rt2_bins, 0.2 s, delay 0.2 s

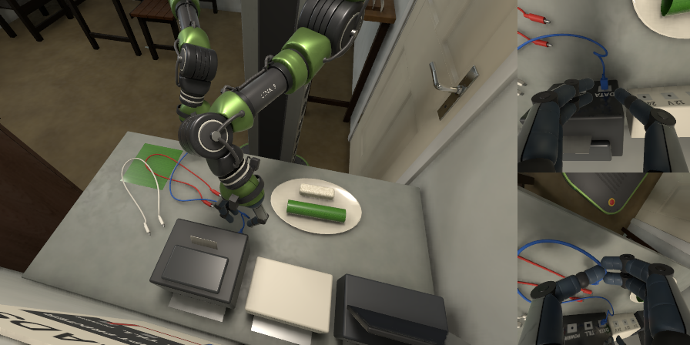R 303 -54 67, -1 35 -94, -66 70 27, 0, tips 0 -7 130, 12 5 131, -12 6 131. L 509 135 108, 11 -3 -99, 3 100 -2, 28, tips 0 23 145, 12 -22 146, -12 -22 146. Base. Camera 701 259 635, -51 -21 -83, -39 92 0

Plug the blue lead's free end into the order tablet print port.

0 131 125 132 142 135 97 255 128 128 128 128 128 128 128 128 128 128 128 128 128 128 128 197 128 128 128 128 128 128 128 128 128 128 128 128
